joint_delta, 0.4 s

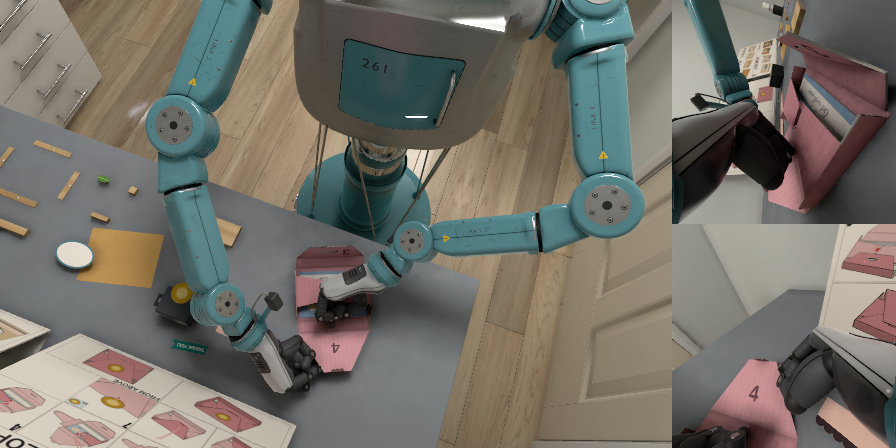R joints 70 20 -89 47 135 -32 -3, 602 -35 833, -29 74 -61, 96 23 -18, 0, tips 21 44 80, 17 47 124, 6 44 74. L joints 78 21 -112 95 -5 -34 51, 523 -27 834, 61 -4 -79, -23 95 -22, 0, tips 21 -44 80, 17 -48 125, 6 -43 75. Torso joints 310. Base. Camera 718 -29 1733, -40 -3 -92, -19 98 5

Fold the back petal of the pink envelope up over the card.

R576592398697489588616500t500500500i500501500m500500500 L500499498496504504500500t501500500i499497500m500499501 T499 B500500500
